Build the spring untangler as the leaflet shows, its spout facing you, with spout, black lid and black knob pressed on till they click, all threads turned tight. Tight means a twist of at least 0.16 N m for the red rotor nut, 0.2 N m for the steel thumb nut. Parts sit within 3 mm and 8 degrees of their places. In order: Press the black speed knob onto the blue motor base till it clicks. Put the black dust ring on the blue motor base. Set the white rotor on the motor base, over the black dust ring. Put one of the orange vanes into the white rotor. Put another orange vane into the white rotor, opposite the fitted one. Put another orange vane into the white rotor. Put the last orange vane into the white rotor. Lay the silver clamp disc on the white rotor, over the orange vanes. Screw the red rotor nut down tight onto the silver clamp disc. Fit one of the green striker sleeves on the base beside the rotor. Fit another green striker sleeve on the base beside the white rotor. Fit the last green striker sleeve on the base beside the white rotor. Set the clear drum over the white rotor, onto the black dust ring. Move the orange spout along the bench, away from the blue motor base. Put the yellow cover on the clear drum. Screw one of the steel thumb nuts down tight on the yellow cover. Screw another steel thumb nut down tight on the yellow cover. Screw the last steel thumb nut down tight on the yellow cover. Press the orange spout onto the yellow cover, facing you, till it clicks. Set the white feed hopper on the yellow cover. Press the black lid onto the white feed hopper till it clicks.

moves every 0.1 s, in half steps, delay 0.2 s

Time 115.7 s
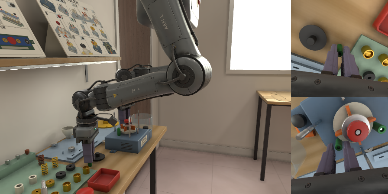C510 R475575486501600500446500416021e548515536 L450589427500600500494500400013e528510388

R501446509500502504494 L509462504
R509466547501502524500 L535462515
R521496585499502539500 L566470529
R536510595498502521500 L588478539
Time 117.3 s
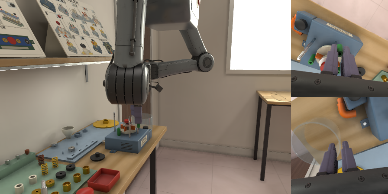C510 R486571515500600500446500416015e572507534 L491567469500600499494499400013e490514378

hold
hold
R505502498500488500500 L500508500
R510504496500476500500 L500518500
R513506495500470500500 L500528500
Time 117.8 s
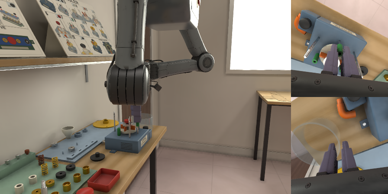C510 R486571515500600500446500416015e572507534 L490566470500600500494500400013e490515380

R513510495500470500500 L500534500
R510526496500478500500 L500532500
R508540497500488500500 L500522500
R505540498 L500510500
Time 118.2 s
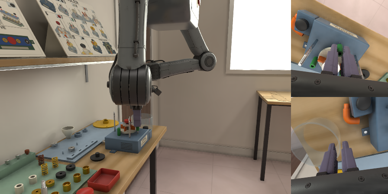C510 R488573514500600500464500407015e575506533 L490572470500600500494500400013e492515380

R503530499 L500502500
R500514500500500500500
R500504500
hold
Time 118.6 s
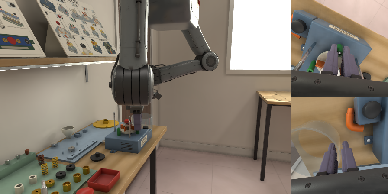C510 R489581513500600500469500405015e576506528 L490575470500600500494500400013e493515380

hold
R500500500500500500485 L500500500500500500510
L500500500500500500508
hold
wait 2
